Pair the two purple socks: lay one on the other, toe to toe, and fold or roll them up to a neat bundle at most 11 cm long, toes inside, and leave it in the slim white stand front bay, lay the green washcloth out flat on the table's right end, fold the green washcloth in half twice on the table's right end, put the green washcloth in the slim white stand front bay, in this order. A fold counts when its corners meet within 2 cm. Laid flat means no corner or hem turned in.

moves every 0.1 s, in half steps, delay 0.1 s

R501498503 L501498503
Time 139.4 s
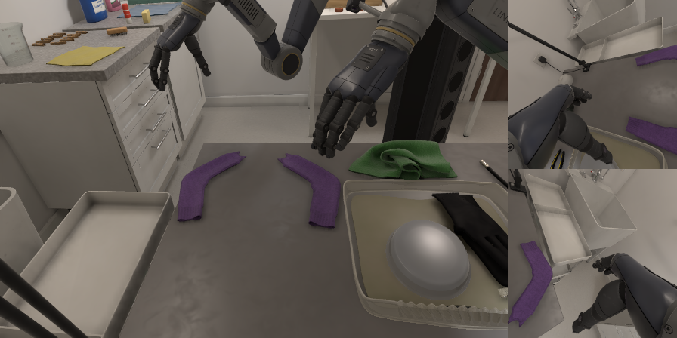C537 R454570438500600500416500445096t515488623i521606624m504606625r487607622l472604602e514578482 L533570367500600500584500555096t515512623i521394624m504394625r487393622l472396602e616561355

hold
Li501500500r500511501l500502501
R502500501 Li502500500m501500500r500542494l502524507
Lm502500500r502564467l506554496
Li502500500r503553448l507562468
Lr502525453l504539454
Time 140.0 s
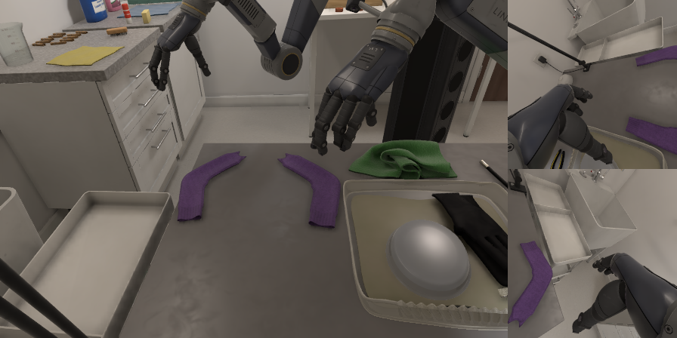C537 R454570438500600500416500445096t515488623i521606624m504606625r487607622l472604602e514579482 L533570367500600500584500555096t515512623i523395624m505394625r488435615l474421609e616561355

Lr501504475l502513465
Ll501500485
L502500501r500499497l501500497
Lr500500498l501500498
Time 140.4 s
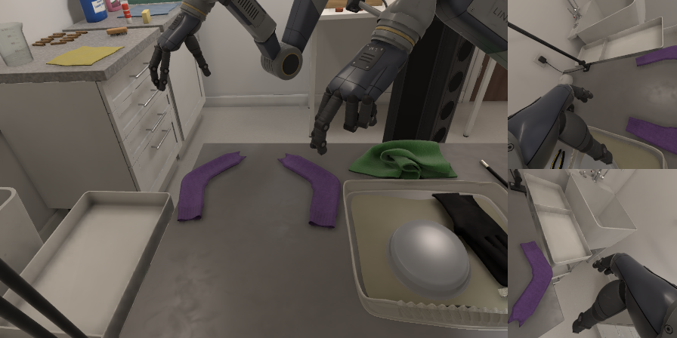C537 R454570438500600500416500445096t515488623i521606624m504606625r487607622l472604602e514579482 L533570367500600500584500555096t515512623i524395624m506394625r490460568l479461564e616561355

Ri501500500r500489501l500498501 Ll500500498
Ri502500500m501500500r500458494l502476507
Rm502500500r502436467l506446496 Ll500500498
Rm502500500r503448447l507438468
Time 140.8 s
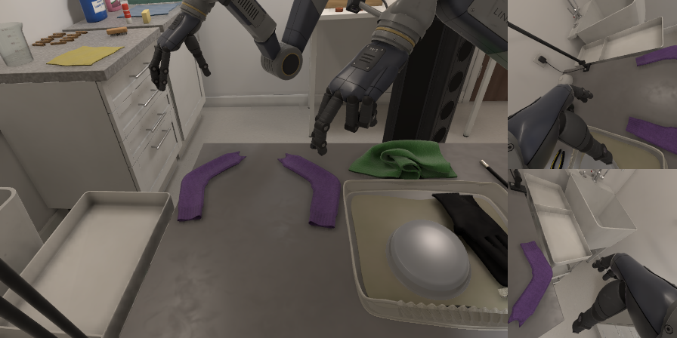C537 R454570438500600500416500445096t515488623i522605624m504606625r487579621l473591608e514579482 L533570367500600500584500555096t515512623i524395624m506394625r490460566l479461561e617561356

Ri501500500r502476454l504461454
Rr501496475l502487462 Ll500500499
Rr500500493l500501484
Rt500501500i500499500m500499500r500500496l501500495 Lt500499500i500501500m500501500
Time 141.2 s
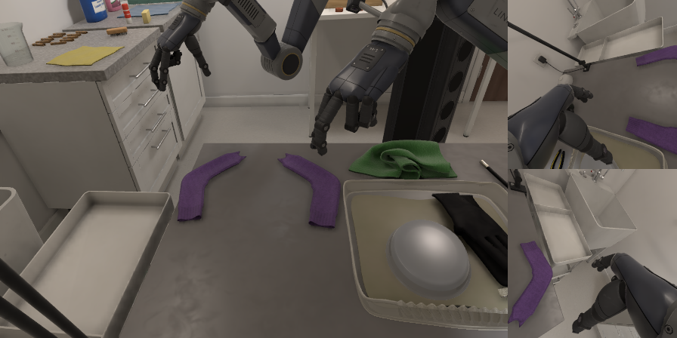C537 R454570438500600500416500445096t515488623i524605624m506606625r490540569l478539563e514579482 L533570367500600500584500555096t515512623i524395624m506394625r490460566l479461560e617561356

R510502503500498500500t500509501i500488501m500491500r500500498l501500497 L500502500500502500500t500491501i500512501m500509500
R521506502500492500500t500511501i500485501m500488500 L498506499500508500500t500489501i500515501m500512500
R545514501500484500500t500515501i500487500m500488500l500500499 L496514495500516500500t500485501i500513500m500512500
R570526500500476500500t500512500i500489500m500488500 L491524491499524502500t500488500i500512500m500512500
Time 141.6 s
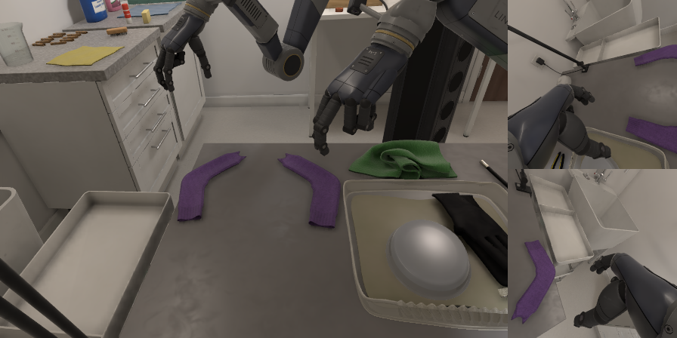C537 R457571438500600500419500442083t515497624i524593625m506597625r490540566l479539560e515579482 L532572366500600500586500551082t515503624i524407625m506403625r490460566l478461560e617561356

R586532500500472500500t500513500i500488500m500488500 L490530488499528502500t500488500i500512500m500512500
R593532499500468500500t500514500i500487500m500488500 L490532488500530500500t500487500i500513500m500512500
R592532501498468499500t500512500i500495500m500488500 L489532487500532500500t500488500i500505500m500512500
R588532501498470499500t500504500i500495500m500495500 L489532487499530502500t500496500i500505500m500505500
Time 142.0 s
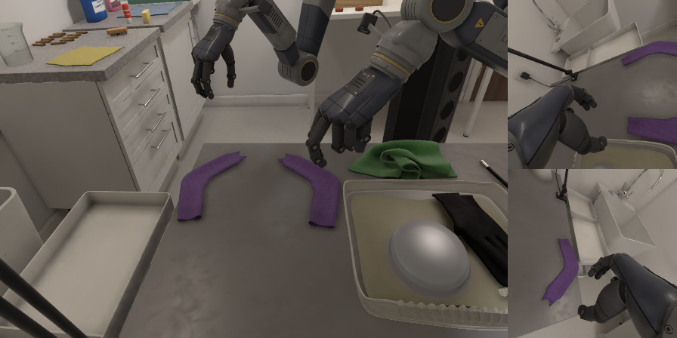C537 R476578438499600500434500425052t515513624i524578625m506582625r490540566l479539560e526587488 L530578363500600500595500531053t515488624i524422625m506418625r490460566l478461560e622564359

R572526501500476500500t500502500m500495500 L491524491499524502500t500497500m500505500
R549518501501484498500t500501500i500498500 L494516495500516500500t500501500i500501500m500501500e505496498
R527510500501490498500t501515498i499493499m500492498r500501498l500500498 L496508498500510500500t500490499i499504500m500506499r500499499l501499499
Rt500504500i500497500m500498500r500501500l501500500 L500502500t500498500i500501500m500502500r500499500l501500500
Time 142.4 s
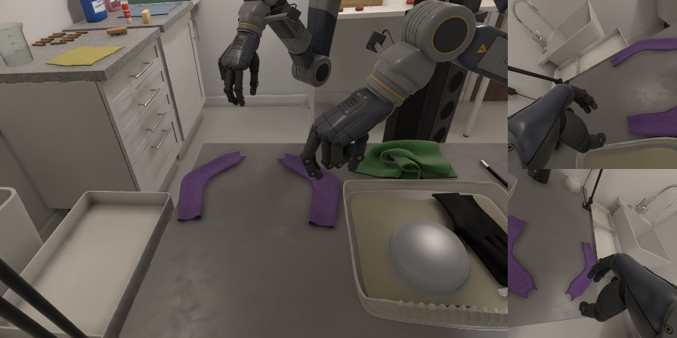C537 R490584438500600500446500416044t515517624i524576625m506576625r490540566l479539560e537591494 L528584361500600500599500515045t515484624i524424625m506423625r490460566l478461560e624565360

Rt501514497i500492499m500492498r500501498l501500498 Lt501490499i500506499m500505499r500499499l500500499
Rt499494501i501503501m500503501r500500501l500500501 Lt500503500i500499500m500499500r500500501l500500501
Li500498500
Rl500500501
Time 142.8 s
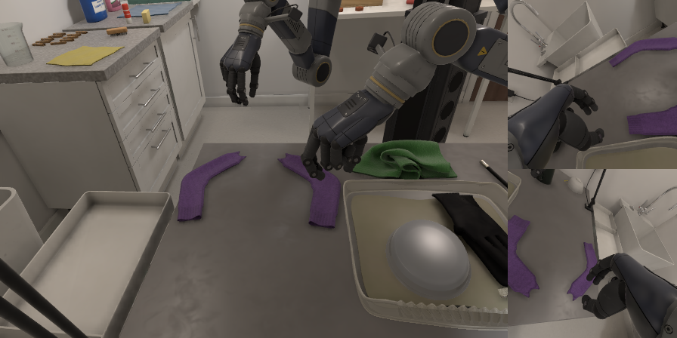C537 R490584438500600500447500415031t515525624i524571625m506572625r490541565l479539559e537591495 L528584361500600500599500514036t515478624i523428625m506427625r490460566l479461560e625564360

hold
R502498505 L502498505
Ll500500499
hold
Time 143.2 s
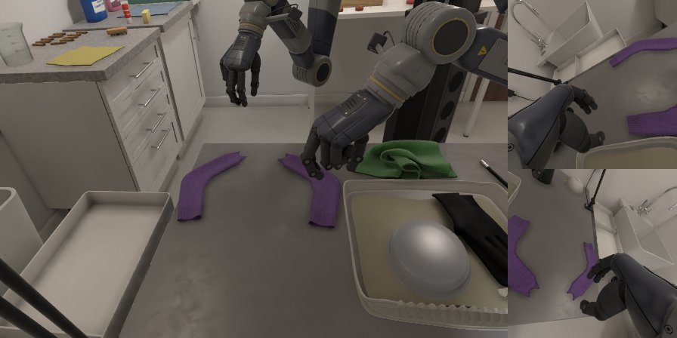C537 R490584438500600500447500415041t515519625i524574626m506575625r490540566l479539559e537591495 L528584361500600500599500514041t515482624i524425625m506425625r490460566l479461560e625564360

hold
B500499501
B500495506
B501488516
B502479526
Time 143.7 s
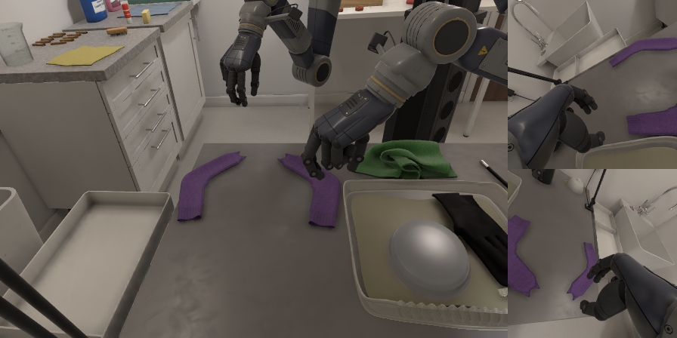C537 R490584438500600500448500415041t515519625i524574626m506575625r490540566l479539559e537591495 L529584361500600500599500515041t515482624i524425625m506425625r490460566l478461559e625565361

B504471536
B505464545
B506457554
B506451561
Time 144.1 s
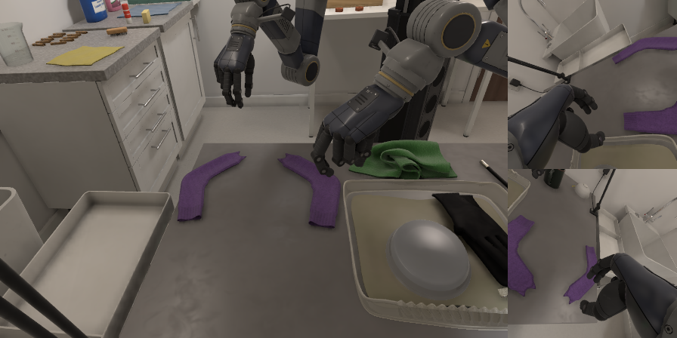C537 R486584436500600500457500410041t515519625i524574626m506575625r490540566l479539559e526591498 L533584364500600500597500525041t515482624i524425625m506425625r490460566l478461559e629564373

B507447567
B508444572
L499498502 B509441576
B510439577
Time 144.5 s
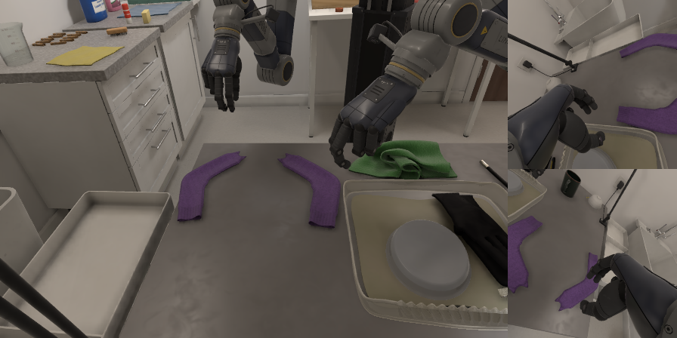C537 R480584431500600500476500403041t515519625i524574626m506575625r490540566l479539559e507591500 L540584370500600500590500544041t515482624i524425625m506425625r490460566l478461559e632564399

B510439578
B509439577
B509441574
B508444571
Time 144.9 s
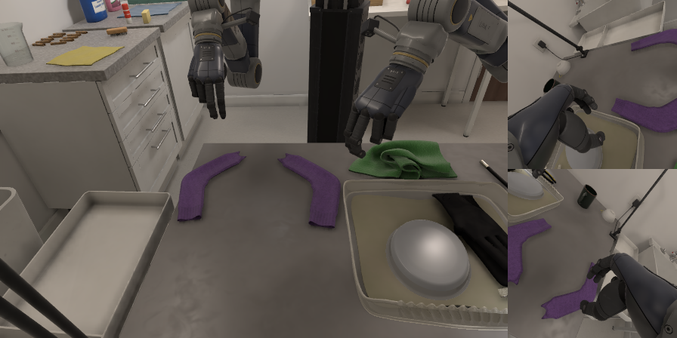C537 R474584423500600500500500400041t515519625i524574626m506575625r490540566l479539559e483591496 L547584379500600500576500564041t515482624i524425625m506425625r490460566l478461559e629564429

B507449566
B507454559
B506459552
B504465544
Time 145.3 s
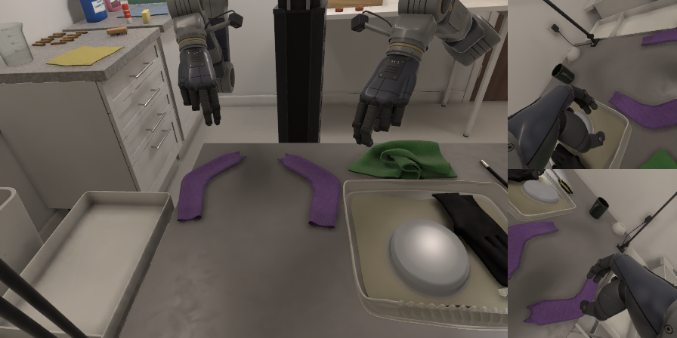C537 R470584416500600500521500402041t515519625i524574626m506575625r490540566l479539559e465591489 L550583387500600500562500579041t515482624i524425625m506425625r490460566l478461559e621564453

B503473534
B502481523
B501490513
hold
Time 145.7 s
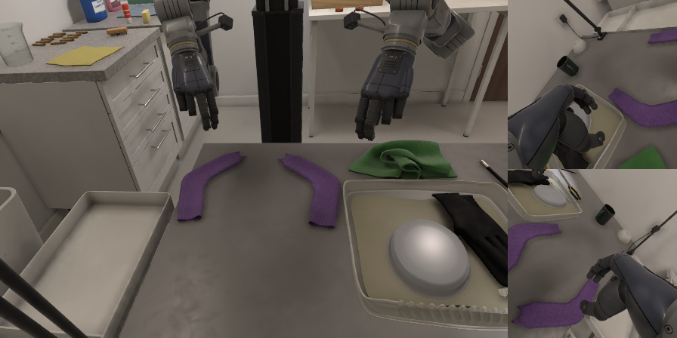C537 R468584412500600500531500405041t515519625i524574626m506575625r490540566l479539559e455591484 L551583392500600500553500585041t515482624i524425625m506425625r490460566l478461559e615564465

hold
hold
hold
hold
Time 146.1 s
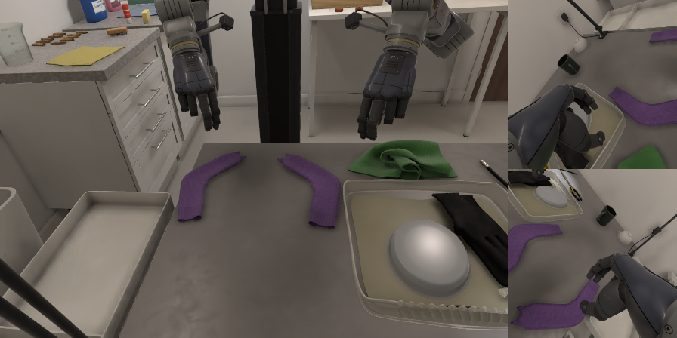C537 R469584411500600500532500405041t515519625i524574626m506575625r490540566l479539559e455591484 L553584392500600500552500585041t515482624i524425625m506425625r490460566l478461559e615564466

hold
hold
hold
R510506503500490500500t500506500i500494500m500495500 L492506498500506500500t500496500i500505500m500504500
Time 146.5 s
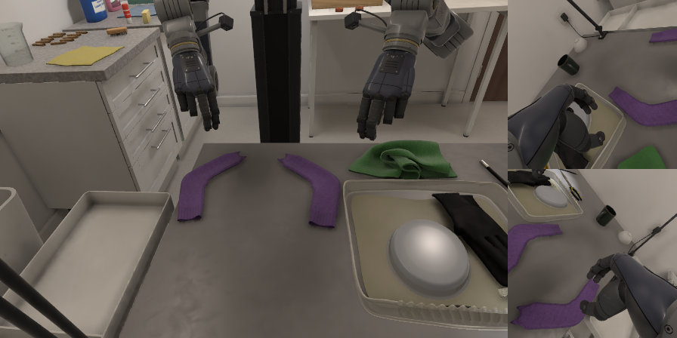C537 R469584411500600500532500405041t515519625i524574626m506575625r490540566l479539559e455591484 L552584392500600500552500585041t515482624i524425625m506425625r490460566l478461559e615564466

R523514508500478500500 L483514493500512500500
R542526511500460500500m500495500 L470524484500522500500t500496500m500504500
R557534512500444500500t501504499i499497499 L458534476500530500500t500496500i500503500m500503500
R566540512498436499500t501500500i500500499m500498500 L454542472500536500500t500498500m500501500
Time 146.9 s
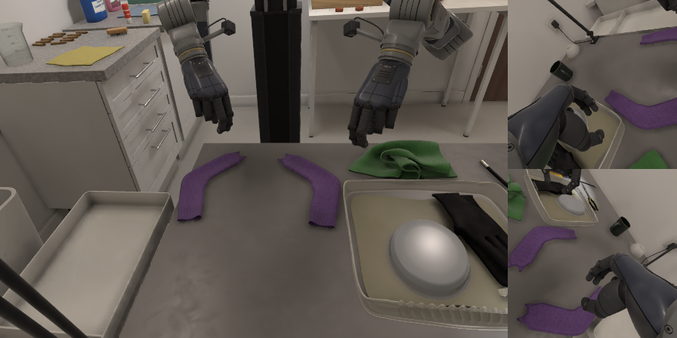C537 R476588413499600500553501415030t515525625i524569626m506570625r490540566l479539559e455592486 L547588389500600500563500578033t515478624i524430625m506429625r490460566l478461559e613565463

R571544515498432499500 L452544471500538500500t501486497i499507498m500506498r500500498l501500499
R571544515501430498500t500499500i500501500 L451542472497536501500t500498500i500501500m500501500r500500499l501500500
R571542515501430498500 L451542472497536501500t501488498i499506499m500506499r500500498l500500499
R571542515498432499500 L451542472500538500500t499506501i501497501m501498501r500500501l500500501
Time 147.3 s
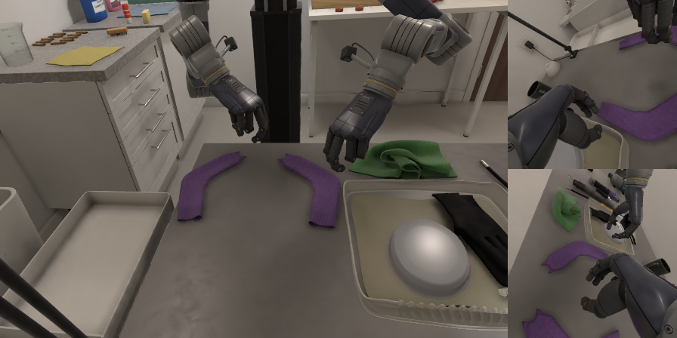C537 R492598415500600500588501453029t515525624i524569625m506569625r490540566l479539559e455592485 L537598382500600500582500557022t516470623i523434625m506433624r490460565l479461559e608564454

R571542515498432499500 L451540472500538500500t499505501
R568540513501434498500 L453540473499536502500
R562538512501440498500 L457538475497532501500m500498501
R546528511498456499500 L469528482497524501500i500499500e467488465
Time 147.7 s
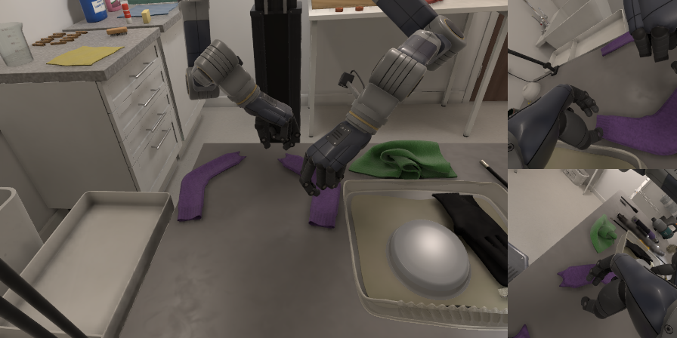C537 R508607418500600500600500503029t515525624i523569625m506569625r490540566l479539559e456589478 L526607376500600501595500532027t515474624i524432625m507432625r490460566l479461560e599562444

R529516509498472499500 L480516490497516501500
R512506506500486500500 L490506497
L496500503500502500500
L498498504
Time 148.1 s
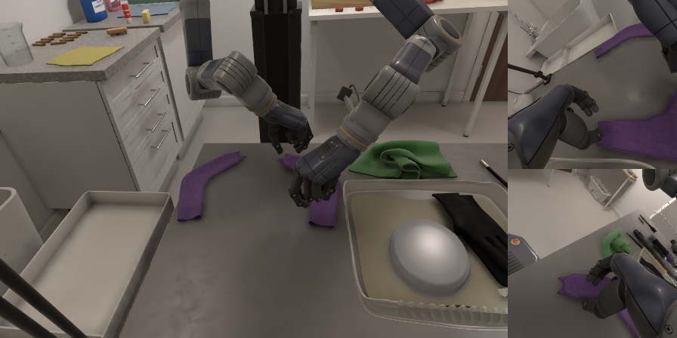C537 R513611419499600500598500522029t515525624i523569625m506569625r490540566l479539559e458588473 L523611373500600500598500522029t515475624i524431625m507431625r490460566l479461560e594561439

hold
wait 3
L502498501
hold
hold
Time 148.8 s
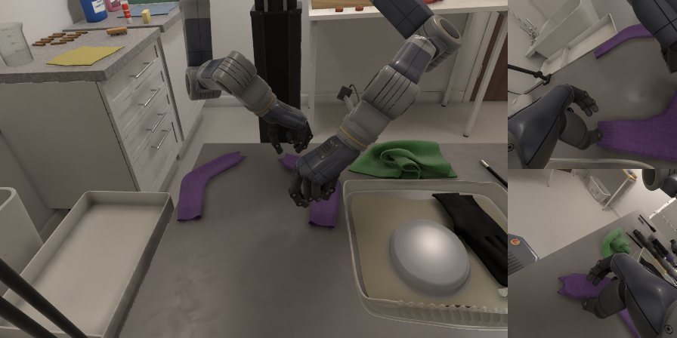C537 R513611419500600500598500522029t515525624i523569625m506569625r490540566l479539559e458588473 L523611373500600500598500522029t515475624i524431625m507431625r490460566l479461560e594561438

hold
R499510502 L499510502
R499524502 L498524504
R499536502 L498536504
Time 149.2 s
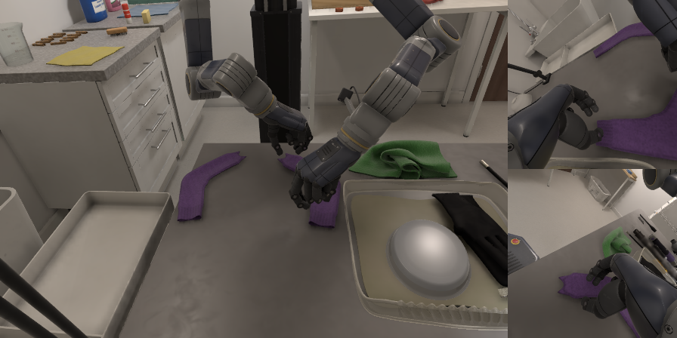C537 R513613419500600500598500522029t515525624i523569625m506569625r490540566l479539559e458588473 L523612373500600500598500522029t515475624i524431625m507431625r490460566l479461560e594561439

R499544502 L498542504
R498540504 L499538502
R499530502 L499530502
R499518502 L499520502
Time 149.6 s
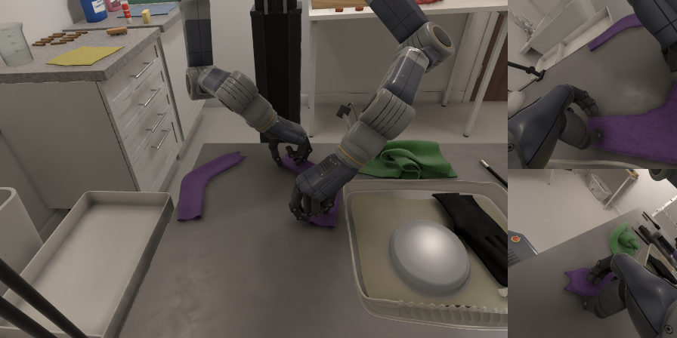C537 R513621419500600500598500522029t515525624i523569625m506569625r490540566l479539559e457589476 L523621373500600500598500522029t515475624i524431625m507431625r490460566l479461560e591564440

R499512502 L499512502
hold
Rm501502501
Ri501502501
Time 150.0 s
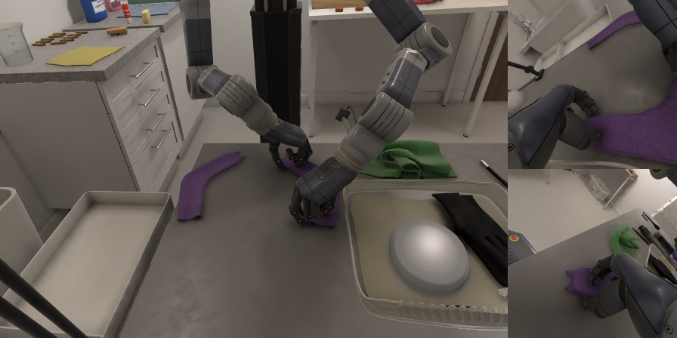C537 R513622419501600500598500522028t515525624i523568625m506567625r490540566l479539559e457589476 L523622373500600500598500522029t515475624i524431625m507431625r490460566l479461560e590565440

Lt501500501
Rt499503500i500499501m500498501 Lt500496500i500503500m500505500
Rt500504501i500497501m500496501 Li500504500
Rt500504500i500496500 Lt500495500i500504500m500505500
Rt500505500i500495500m500495500 Lt500495500i500504500m500506500
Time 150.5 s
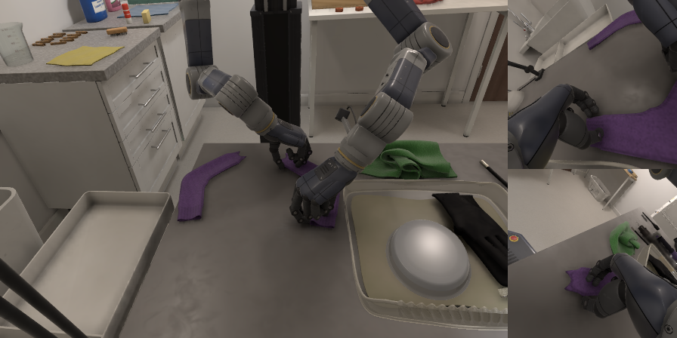C537 R514622419501600500598499522024t515527624i524567625m506566625r490540566l479539559e457589476 L523622373500600500598500522026t515475624i524433625m506434626r490460566l479461560e590565440

Rt500505500i500495500m500495500 Lt500498500i500504500m500505500
Ri500496500m500495500 Lt500501500i500504500m500506500
Rt500505500i500496500m500496500 Li500504500m500506500
Rt500505499i500496500m500495500 Li500504500m500506500
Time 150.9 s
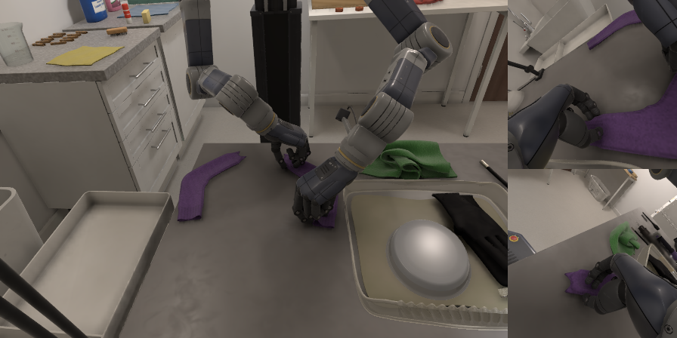C537 R514622419501600500598499522014t515532625i524561625m507560625r490540566l479539559e457589476 L523622373500600500598500522019t515473624i524438625m506440626r490460566l479461560e590565440

Rt500506499i500496500 Li500504500m500506500
R498510504t500506500i500497501m500496501 Li500505500m500506499
Ri500497500m500496500 Li500505500m500506499
Rt500504500i500497500m500496500 Li500505500m500506500
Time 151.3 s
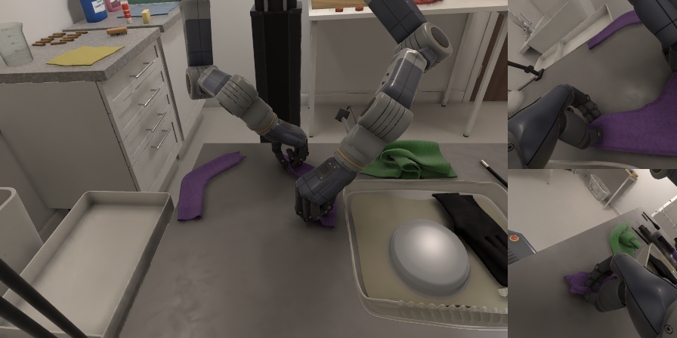C537 R514622419500600500598500522002t515538624i524555625m506555625r490540566l479539559e457589476 L523622373500600500598500522013t515474624i524443625m507448626r490460566l479461560e590565440

Rt500505500i500496500m500495500 Li500505500
Rt500506500 Li500505500
Rt500503500i500496500m499500500 Li500505499
Rt499502499i500495500m500501500 Lt500491499i499503499m499503498
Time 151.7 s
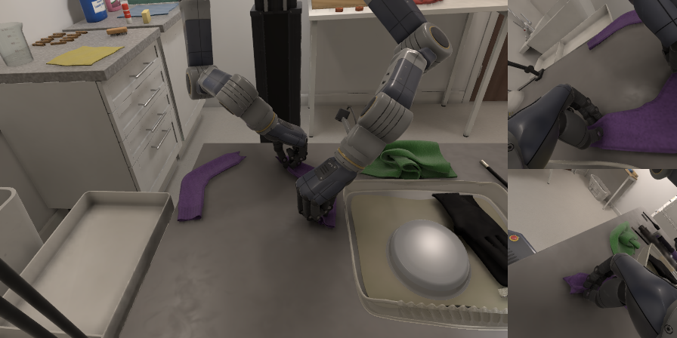C537 R514622419500600499598500522000t516539626i524552625m507552626r490540566l479539559e457589476 L523622373500600500598500522008t515474624i524449626m507453626r490460566l479461560e590565440

Ri500495499 Lt502477494i497508496m498509494r500500498l500500498
Rt501517494i498494497m500493497r500500499l500500499 Lt504465487i495513494m498514491r500500497
Rt503530487i496489494m499487493r500500497l501500497 Lt504466485i495514493m498514491l501500497
Rt505540479i495485492m498482490 Lr500500497l501499497
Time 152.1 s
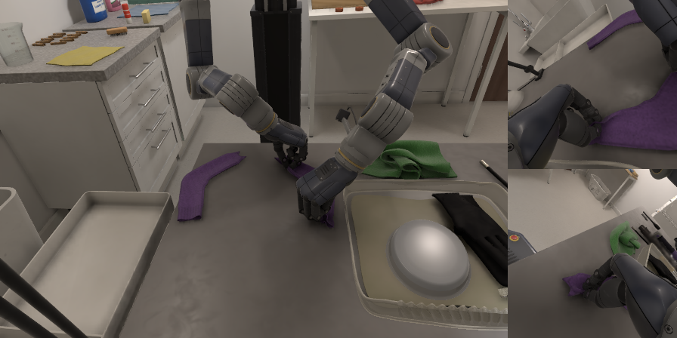C537 R513622419500600500598500522000t515539625i524549625m507552625r490540566l479539559e457589476 L523622373500600500598500522000t515467623i523454624m507456624r490460565l479461558e590565440

Rt505540479i495484491r500500497 L498506504t504467485i493513494r500500497
R500500504r500500497l501500497 L501498503t505467484l500500498
R503488504m498483490 L504486505t505466484i493514492m498514490r500500497l500500498
R507468504r500500497 L509466505i493515492l500500498
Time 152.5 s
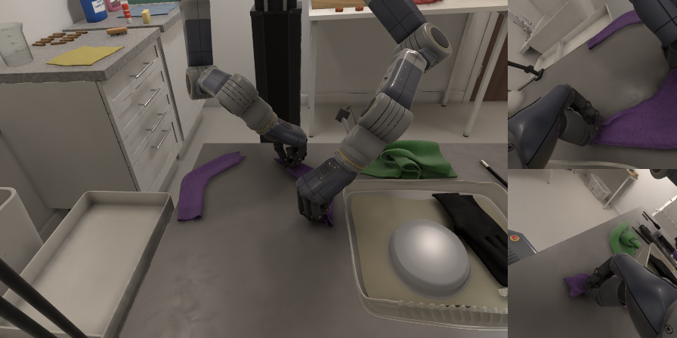C537 R513622419500600500598500522000t515542625i524550625m506550625r490540562l479539556e457589476 L523622373500600500598500522000t515465623i524455624m506456624r490460561l479460555e591565440

R511452506r500500497l500500498 L511450506r500499497l500499498e521480495
R509456505 L508454506l500499498
R504472505i494483492r500501498l500501498 L504470505r500499498l500499498
R501486503r500501498 L502486501
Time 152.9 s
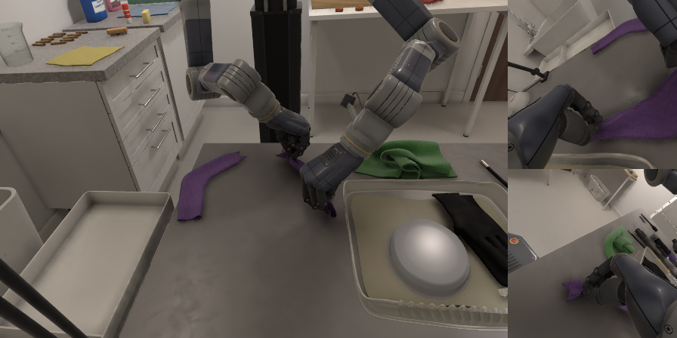C537 R515614419500600500598500522000t515543625i524551625m506550625r490540559l479539553e458588474 L525614374500600500598500522000t515465623i524455624m506456624r490459558l479459553e595562440

Lr499499499l500499499
Ri493484492r499501499l500501499 Lr499499499
R499500502
Rr499501499 Lr500499499
Rr500501499l500501499
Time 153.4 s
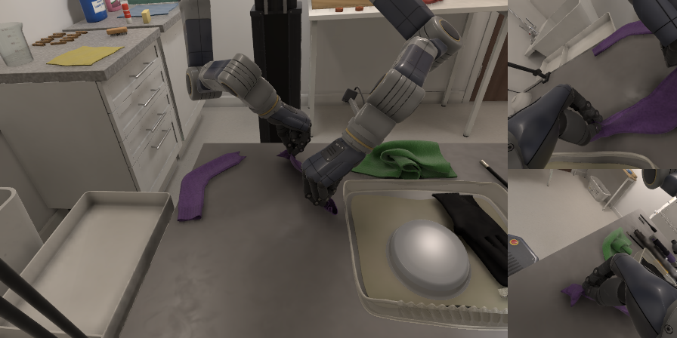C537 R515612420500600500598500522000t516544624i525550625m506550625r490541557l479541551e458588473 L525612374500600500598500522000t515465623i524455624m506456624r490458556l478458551e595562440

Rr500502499
hold
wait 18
R507486504 L504486505
R515470506 L514468507
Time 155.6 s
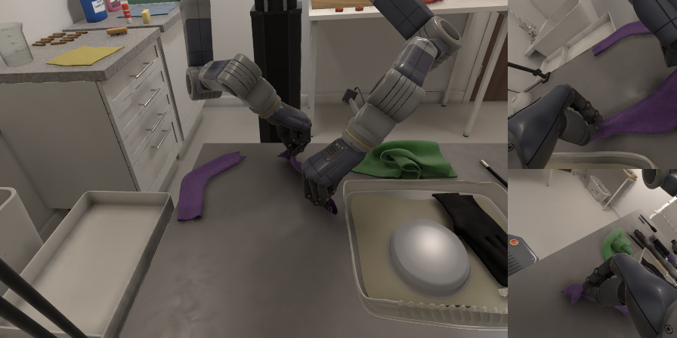C537 R515612420500600500598500522000t516544624i524550625m506550625r490543556l478542551e458588473 L525612374500600500598500522000t515465623i524455624m506456624r490457556l478458551e595562440

R525446508 L525446508
R528432512 L526430511
R510438514500504500500 L502438514
R484456514501510498500 L469456516498500499500e500482487
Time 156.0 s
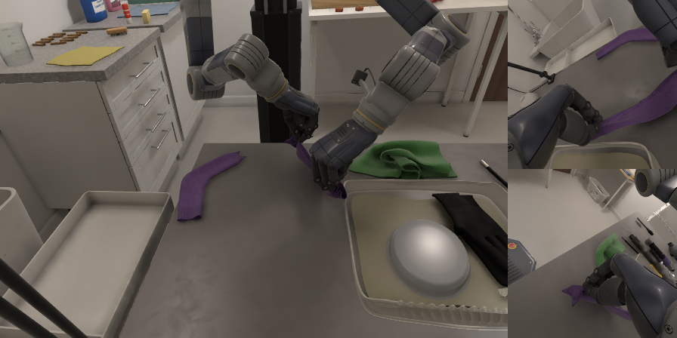C537 R520602421500600500598500522000t516544624i524550625m506550625r490543556l478542551e460586469 L530602375500600500598500522000t515465623i524455624m506456624r490457556l478458551e599559441

R454476514501516498500 L430476518e482486475
R433492517500518500500 L405492518498500499500e464492470
R425500515500518500500 L397498521496500498500e454496467
R425500515500520500500 L397498521e448494466
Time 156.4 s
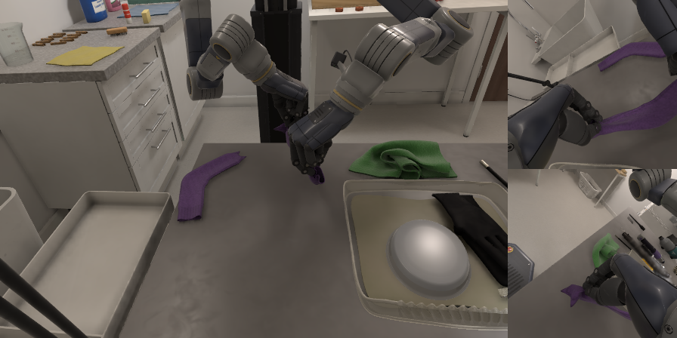C537 R512596424500600500599500511000t516544624i524550625m506550625r490543556l478542551e458588473 L517596379500600499598500522000t515465623i524455624m506456624r490457556l478458551e596556436

R426500516500520500500 L398498519496500500500e442494468
R428498517500518500500 L398498519e438490468
R428500517502518501500 L398498519496502500500
R426500516502520501500 L398498519
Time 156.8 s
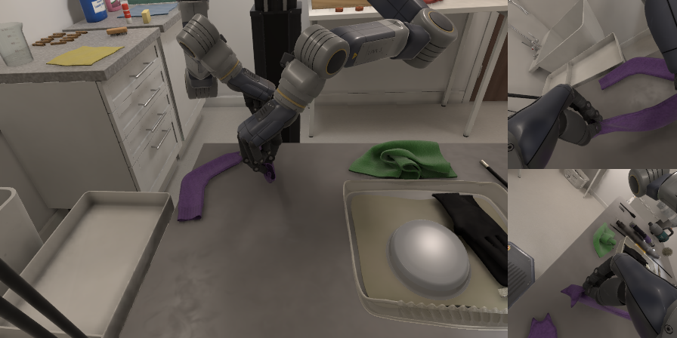C537 R496596427501600499600499496000t516544624i524550625m506550625r490543556l478542551e455591483 L494596382501600496598500522000t515465623i524455624m506456624r490457556l478458551e584554429

R427500514501520503500 L398498519496500500500
R429498515499518502500 L399498520496500500500
R431498516500518500500 L402498519496500500500e422480484
R432500514502518501500e484502519 L408498517496500500500e422478489
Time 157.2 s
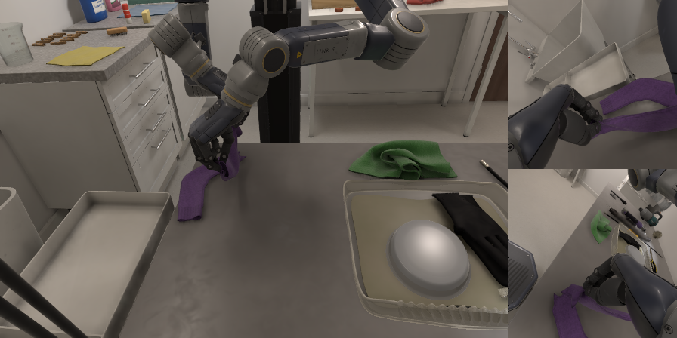C537 R479596430500600500598500481000t516544624i524550625m506550625r490543556l478542551e454592490 L471596386502600494598499521000t515465623i524455624m506456624r490457556l478458551e566552424

R434500513502516501500e468500517 L408498517e421482495
R434498513500518500500i495483491e467500521 L408498517497500501500e418482502
R443508513499516502500e483500525 L417506516495502502500e424486508
R454524510501514503500 L435522511495504502500
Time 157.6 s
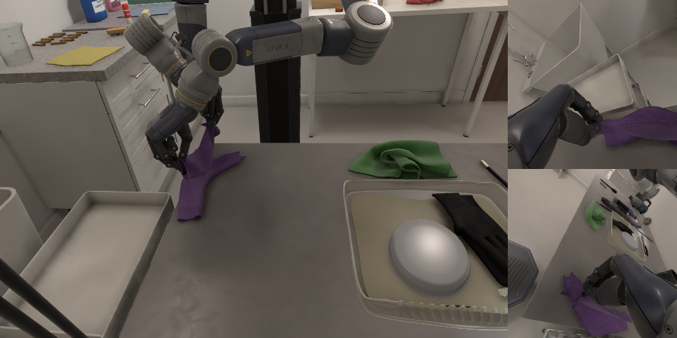C537 R464596433501600500595499468000t515544624i524550625m506550625r490543556l478542551e449593495 L450596390503600492598499521000t515465623i524455624m506456624r490457556l478458551e548547423

R481538501502510501500 L471536503497516501500
R513546493i496482491 L510546494499532502500
R538548484 L542552484500548500500
R551548479 L560550475500558500500
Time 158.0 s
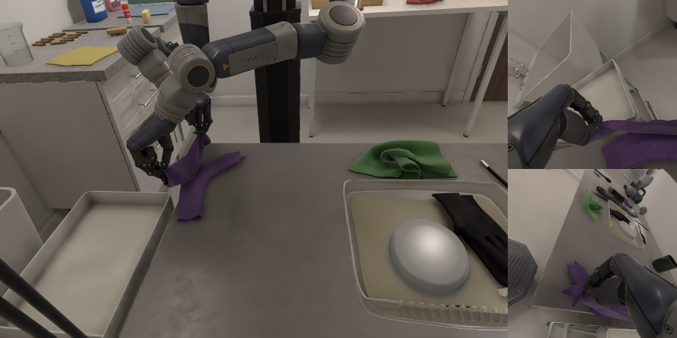C537 R460603433501600500592500461000t515544624i523551625m506550625r490543556l478542551e452593500 L442603390501599490600500508000t515465623i524455624m506456624r490457556l478458551e539549426

R553548480 L562546476499552502500
R551548484 L558548480499536502500
R539540486 L546540486500520500500
R524526492 L527526491
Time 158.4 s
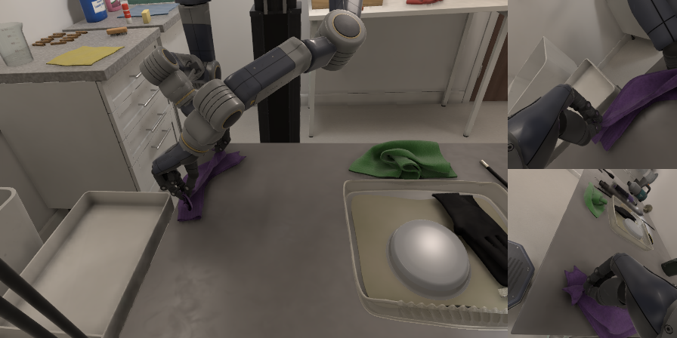C537 R471615428500600501592500462000t515545624i523551625m506546623r490543556l478542551e455593504 L455614385497599490596500472000t515465623i524455624m506456624r490457556l478458551e539552427

R513510498t504529485i497486493m499491494r500499501l500500501 L513512498t504471488i495511495m498510493r500500501
R504502500t501508495i499500498m500505499r500498504l501499503 Lt502488496i499497500m500495499r500501504l501502503
Rt499483501i500513500m501520503r500498508l501498507 Lt500506500i501482502m500481501r500502508l500501505
Rt499475502i499522502m501518502r500498508l501498505 Lt500512501i500482501m500477502r500501505l501502507
